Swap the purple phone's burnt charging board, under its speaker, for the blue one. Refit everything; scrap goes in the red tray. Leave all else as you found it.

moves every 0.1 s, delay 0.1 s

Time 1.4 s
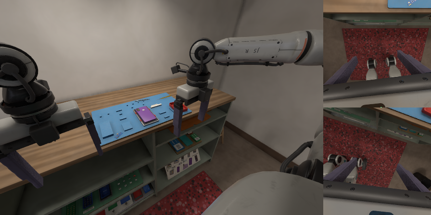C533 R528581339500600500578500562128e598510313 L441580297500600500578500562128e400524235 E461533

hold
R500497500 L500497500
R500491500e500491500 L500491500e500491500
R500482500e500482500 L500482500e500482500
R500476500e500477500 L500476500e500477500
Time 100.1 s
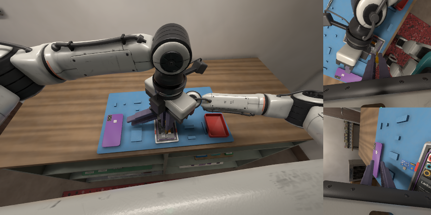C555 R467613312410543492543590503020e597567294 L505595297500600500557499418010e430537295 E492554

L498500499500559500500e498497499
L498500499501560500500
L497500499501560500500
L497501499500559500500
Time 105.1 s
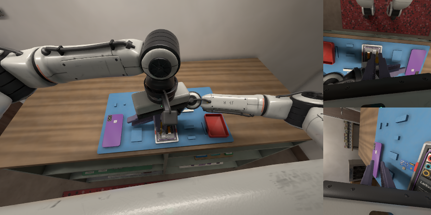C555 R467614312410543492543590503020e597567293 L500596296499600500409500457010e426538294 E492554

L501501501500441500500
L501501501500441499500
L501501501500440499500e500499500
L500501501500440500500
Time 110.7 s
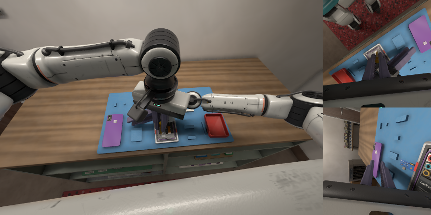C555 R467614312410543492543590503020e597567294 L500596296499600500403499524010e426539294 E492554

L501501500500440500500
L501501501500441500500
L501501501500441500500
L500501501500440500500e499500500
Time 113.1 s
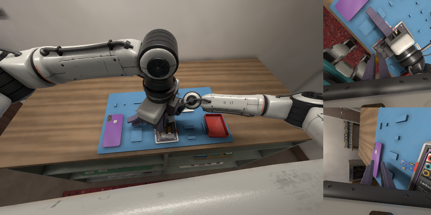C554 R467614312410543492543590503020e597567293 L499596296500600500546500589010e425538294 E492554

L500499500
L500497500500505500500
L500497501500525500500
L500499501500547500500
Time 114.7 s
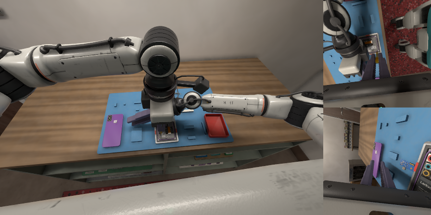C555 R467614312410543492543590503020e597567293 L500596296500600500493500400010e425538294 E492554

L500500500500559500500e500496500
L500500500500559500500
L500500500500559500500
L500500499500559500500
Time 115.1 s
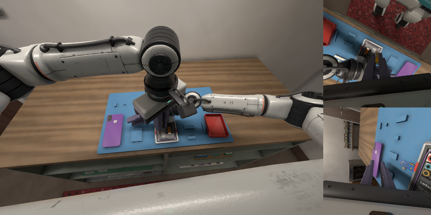C554 R467614312410543492543590503020e597567293 L500596296500600499418499443010e426537294 E492554

L500500499500560499500
L499500500500560499500
L499500500500559500500
L499500500501559500500
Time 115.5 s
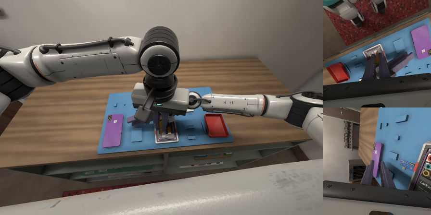C555 R467614312410543492543590503020e597567293 L500596296500600500404500529010e425538294 E492554

L500500500500559500500e498497500
L500500501500555500500
L500502501500535500500
L500504500
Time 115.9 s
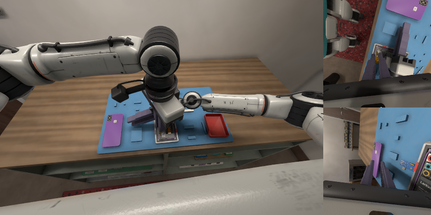C555 R467614312410543492543590503020e597567293 L500595296500600500456500590010e425537294 E492554

hold
L500501500500500500500
hold
hold
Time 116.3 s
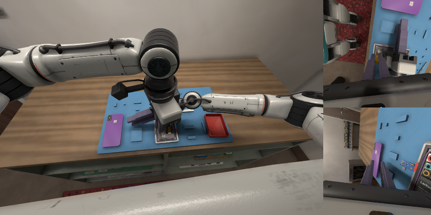C554 R467614312410543492543590503020e597567294 L500596296500600500460500592010e425537294 E492554

hold
L500499500
L500497500
hold
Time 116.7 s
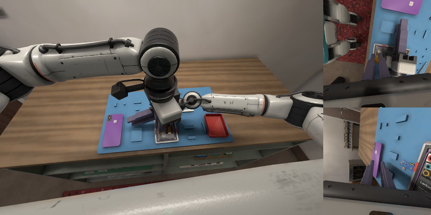C555 R467614312410543492543590503020e597567293 L500596296500600500460500592010e425537294 E492554

L499500500
L499502500
L500504500
hold
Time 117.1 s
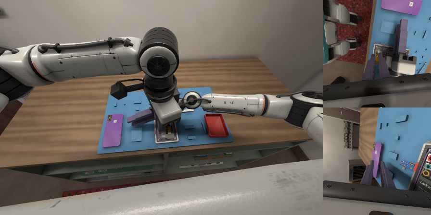C555 R467614312410543492543590503020e597567293 L499596296500600500460500592010e425537294 E492554

hold
hold
hold
L500501499500475500500
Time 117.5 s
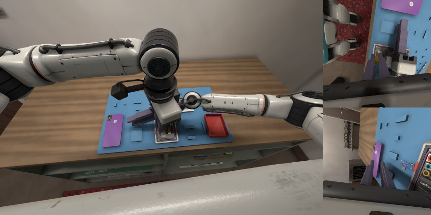C555 R467614312410543492543590503020e597567293 L500596296500600500460500592010e425537294 E492554

L500501499500450500500
L500501500500441500500
L501501500500440500500e500499500
L501501500500440500500
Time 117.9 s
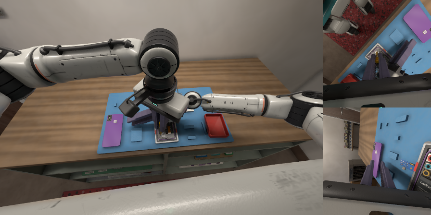C554 R467614312410543492543590503020e597567294 L500596296500600500410500545010e425538294 E492554

L501501500500440500500
L501501500500441500500
L501501500500441500500
L501501500500441499500e500498500
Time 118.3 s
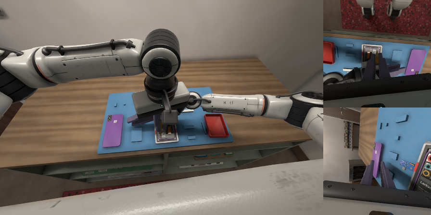C555 R467614312410543492543590503020e597567293 L500596296499600500409499458010e426538294 E492554

L501501501500440499500
L500501501500440500500
L500501501500441500500
L500501501500441500500
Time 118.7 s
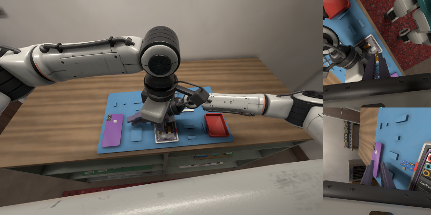C555 R467614312410543492543590503020e597567294 L500596296500600500477500403010e426537294 E492554

L499501501500440500500
L499501500500440500500
L499501500500441500500
L500501500500441500500e500499500
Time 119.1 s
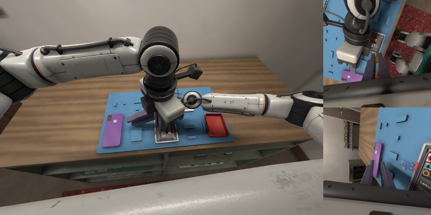C555 R467614312410543492543590503020e597567294 L500596296500600500562500422010e425538294 E492554

L500501500500441500500
L499501500500441500500
L499501500500440499500
L500501500500440499500
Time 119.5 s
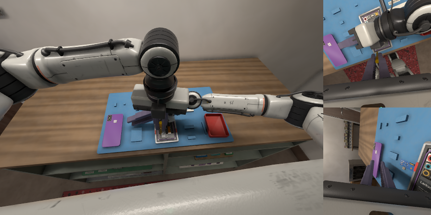C554 R467614312410543492543590503020e597567294 L500596296500600501600500499010e425539294 E492554

L500501500499441500500
L500501500500441500500e500501500
L500501499500445499500
L500501499500466499500
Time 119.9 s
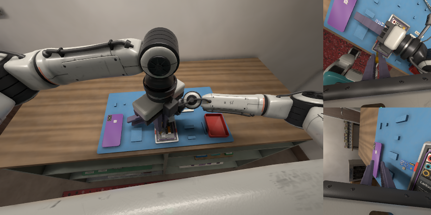C555 R467614312410543492543590503020e597567293 L499596296499600500563500577010e426540294 E492554

L500501500500488500500
L501501500500498500500
hold
L500501500
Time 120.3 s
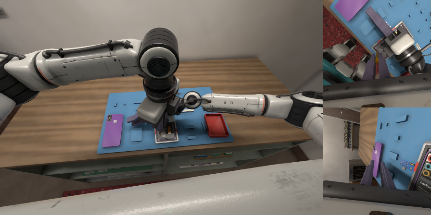C554 R467614312410543492543590503020e597567294 L500596296500600500546500589010e425540294 E492554

hold
hold
L500499500
L500497500500505500500
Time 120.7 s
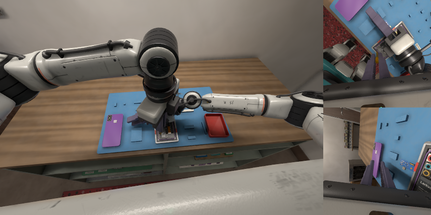C554 R467614312410543492543590503020e597567294 L500596296500600500546500589010e425540294 E492554

L500497500500525500500
L500499501500547500500
L500500501500557500500
L500500501500559500500e499496500
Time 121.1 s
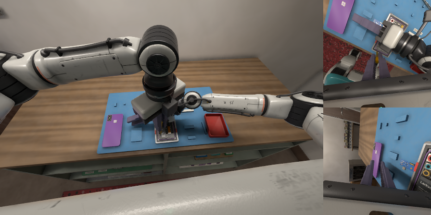C555 R467614312410543492543590503020e597567294 L500595296500600500582500557010e425540294 E492554

L500500500500560500500
L500500500500560500500
L500500500500559500500
L500500500500559500500
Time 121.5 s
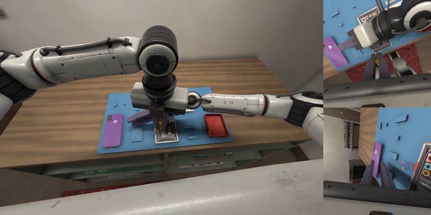C555 R467614312410543492543590503020e597567293 L500595296500600500596499471010e425539294 E492554

L501500500500559500500
L501500500500559500500
L501500500501559500500e501496500
L500500500501560500500
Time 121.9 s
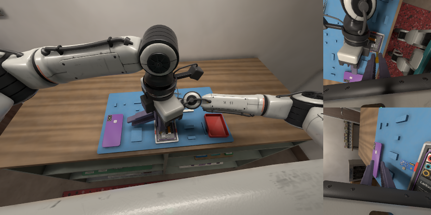C555 R467614312410543492543590503020e597567293 L500595296500600499538499407010e425539294 E492554

L500500499500560500500
L500500499500559500500
L500500500500559500500
L500500500500559500500
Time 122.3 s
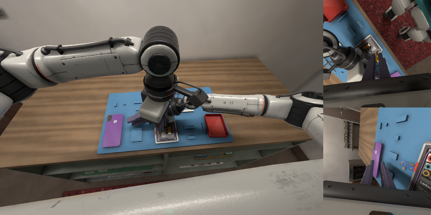C555 R467614312410543492543590503020e597567293 L500596296500600499451500413010e426539294 E492554

L500500500500559500500
L500500499501560500500e499496500
L500500499501560500500
L500500500500559500500
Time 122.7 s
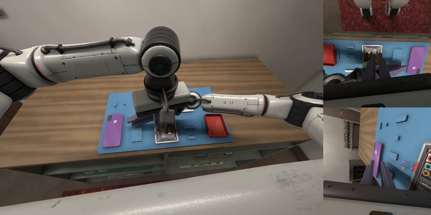C555 R467614312410543492543590503020e597567293 L500596296499600500401499485010e426538294 E492554

L500500500499559500500
L500500500500559500500
L499500500500559500500
L499500500500555500500
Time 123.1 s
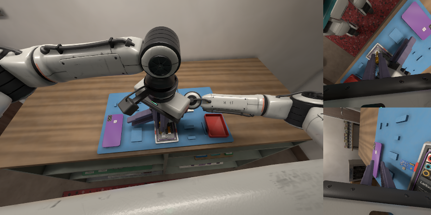C555 R467614312410543492543590503020e597567293 L500596296499600500434499575010e426538294 E492554

L500502500500535500500
L500504500
hold
hold
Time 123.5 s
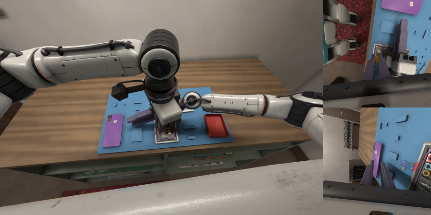C555 R467614312410543492543590503020e597567293 L500596296500600501460499592010e425538294 E492554

hold
hold
hold
L500499500
L500497500
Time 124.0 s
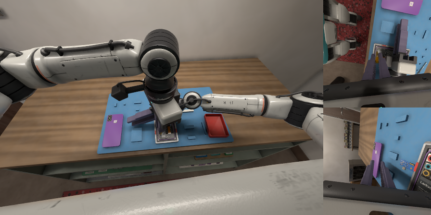C554 R467614312410543492543590503020e597567293 L500596296500600501460499592010e425538294 E492554

L500498500
L500500500
L500502500
L500503500
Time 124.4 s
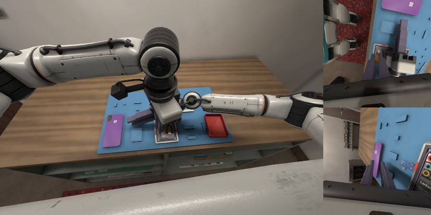C555 R467614312410543492543590503020e597567293 L500596296500600501460499592010e425538294 E492554

L500503500
hold
hold
hold
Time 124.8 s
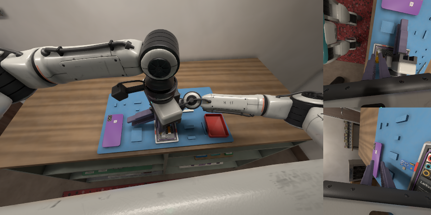C554 R467614312410543492543590503020e597567293 L500596296500600501460499592010e425538294 E492554

hold
L500501500500476500500e498499500
L500501500500451500500
L500501500499441500500
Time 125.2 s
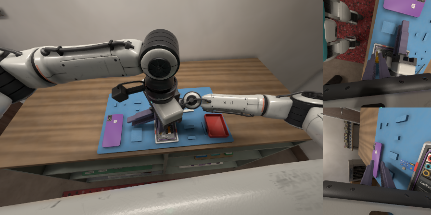C554 R467614312410543492543590503020e597567294 L500596296500600501439499579010e425538294 E492554

L500501500500440500500
L501501500500440500500e499500500
L501501500500440500500
L501501500500440500500
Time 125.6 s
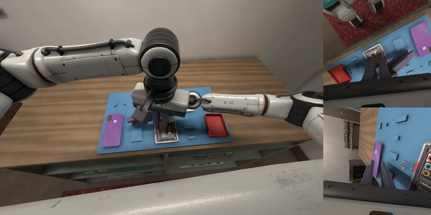C555 R467614312410543492543590503020e597567294 L500596296500600500401500513010e426538294 E492554

L500501500500440500500
L500501500500440499500
L500501500500441499500e499500499
L500501501499441500500
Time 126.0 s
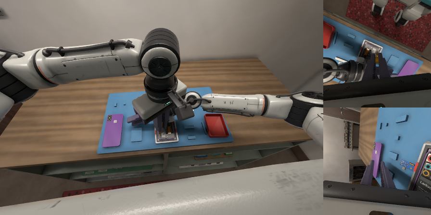C555 R467614312410543492543590503020e597567293 L500596296500600500429500430010e426539294 E492554

L500501501499440500500
L500501500500440500500
L500501500500441500500
L500500500500441500500e499500500
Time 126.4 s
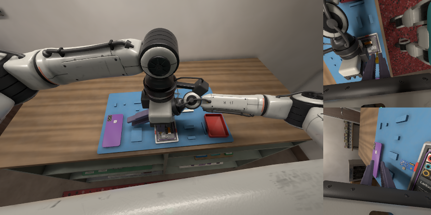C555 R467614312410543492543590503020e597567293 L500596296500600500511500401010e425540294 E492554

L500500500500441500500
L500500500500441500500
L500500500500441500500
L500500500500440500500
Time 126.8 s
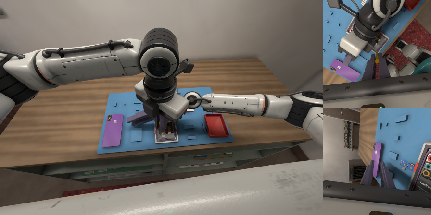C555 R467614312410543492543590503020e597567293 L500596296500600500584500446010e426540294 E492554

L499500500500440499500
L499500500500441499500e498500499
L500500500500441500500
L500500500499441500500
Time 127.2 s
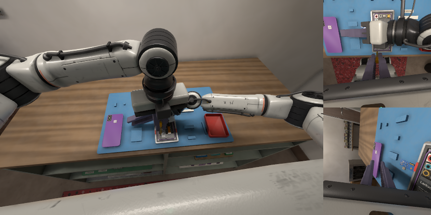C555 R467614312410543492543590503020e597567293 L500596296500600500595499532010e425541293 E492554

L500501499500445500500
L500500500500465500500
hold
hold
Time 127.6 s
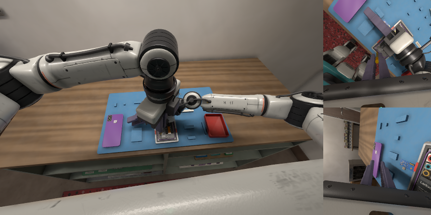C555 R467614312410543492543590503020e597567293 L500596296500600500548500588010e426543293 E492554

L500500500500500500500
hold
hold
hold
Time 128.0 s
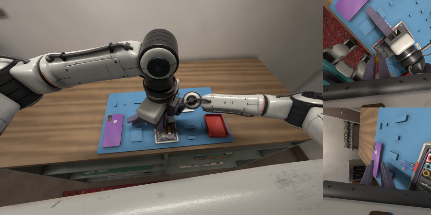C555 R467614312410543492543590503020e597567293 L500596296500600500546500589010e426543293 E492554

L500498500e499493501
L500496500e499489501
Le498493500
R500500501 L499499500500504500500
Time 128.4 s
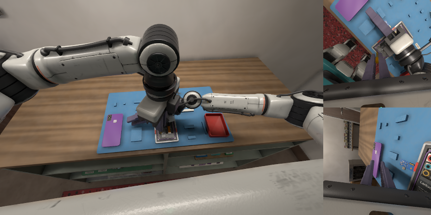C555 R467614312410543492543590503020e597567294 L500595296500600500546500589010e426540294 E492554

R499501504 L499501501500525500500e498493500
R498500507 L500501502500547500500
R498499505 L500500502500557500500
L500500501500559500500
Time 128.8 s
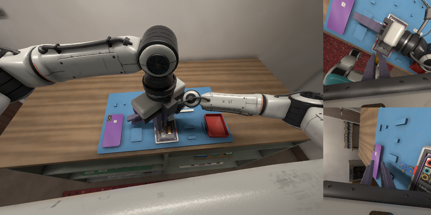C555 R467614313410543492543590503020e596568294 L499595297500600500582500557010e425538294 E492554

R500500501 L500500501500559500500
L500500502500559500500e499498500
L501500502500559500500
L501499501500560500500
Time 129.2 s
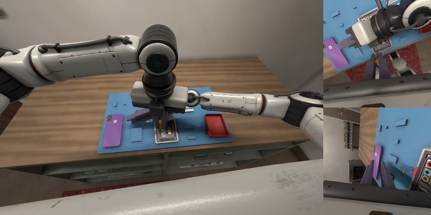C555 R467614314410543492543590503020e596568294 L499595297500600500596500472010e425538294 E492554

L501500500500560500500
L500500501501559500500
L500500501501559500500e500496500
L500500501500559500500
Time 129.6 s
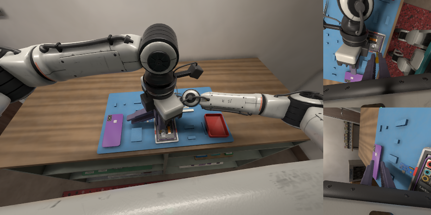C555 R467614314410543492543590503020e596568294 L500595298500600500538500407010e425538294 E492554

L500500501500559500500
L500501500500560500500
L500500500500560500500
L500500501500559500500
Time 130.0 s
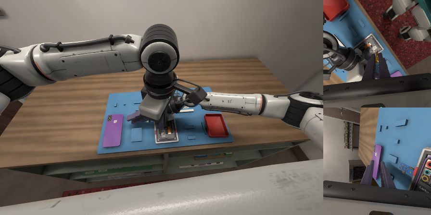C555 R467614314410543492543590503020e596568294 L500596298500600499451499413010e425537294 E492554

L499500501500559500500
L499500501501559500500e499496500
L499500501500559499500
L499500501500559500500
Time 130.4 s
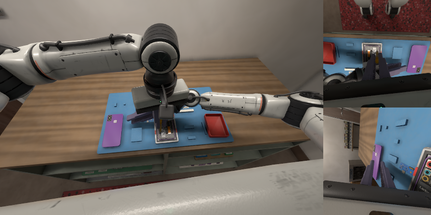C555 R467614314410543492543590503020e596567294 L499595298500600500400500495010e425536294 E492554

L499500501500560500500
L500500501500560500500
L499500501500559500500
L499500501500555500500e498497499
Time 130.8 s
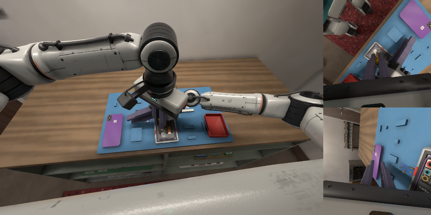C555 R467614314410543492543590503020e596567294 L499595299499600500426500568010e425537294 E492554

L499500501500534500500
L500500501500512500500
hold
hold
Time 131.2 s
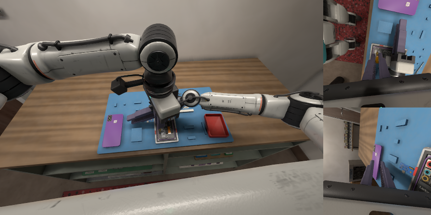C555 R467614314410543492543590503020e596568294 L499596299499600500460500592010e425536294 E492554

hold
L500501500
L500502500
L500503500
L500503500
hold
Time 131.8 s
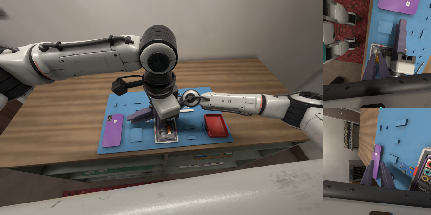C555 R467614314410543492543590503020e596568294 L499596299499600500460500592010e425537294 E492554

hold
hold
hold
hold
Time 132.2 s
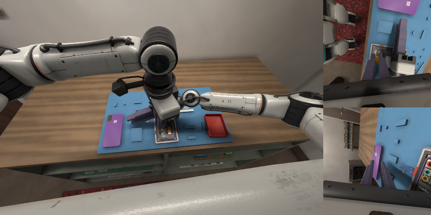C555 R467614314410543492543590503020e596568294 L499597299500600500460500592010e425537294 E492554

L500499500
L500497500
hold
L500500499
